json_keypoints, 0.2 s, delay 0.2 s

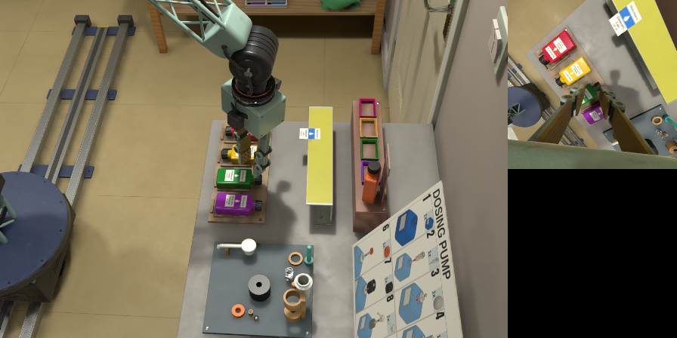R 934 -127 81, -8 0 -100, 74 -67 -6, 38. Camera 1080 -990 1204, -10 60 -80, 99 8 -6
{"arm": {"points": [943.2, -127.3, 200.2, 912.2, -107.3, 82.4, 955.2, -146.1, 78.8]}}

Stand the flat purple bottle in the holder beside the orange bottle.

{"arm": {"points": [970.2, -184.2, 190.2, 945.6, -155.6, 72.6, 959.5, -212.0, 70.4]}}
